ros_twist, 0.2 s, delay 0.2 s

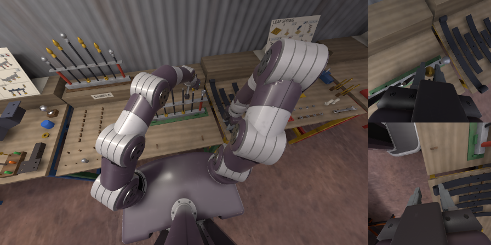R 289 -322 275, -1 0 -100, 100 -2 -1, 46. L 565 -188 326, 45 -32 -84, -60 -80 -2, 24. Base. Camera 7 -15 905, 47 -9 -88, -19 -98 0

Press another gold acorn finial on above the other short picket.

right_twist: {linear: {x: 0.000, y: 0.000, z: 0.000}, angular: {x: 0.00, y: 0.00, z: 0.00}}
right_gripper: {position: 0.046}
left_twist: {linear: {x: -0.002, y: 0.002, z: -0.022}, angular: {x: 0.00, y: 0.00, z: 0.00}}
left_gripper: {position: 0.000}
cmd_vel: {linear: {x: 0.000, y: 0.000}, angular: {z: 0.00}}
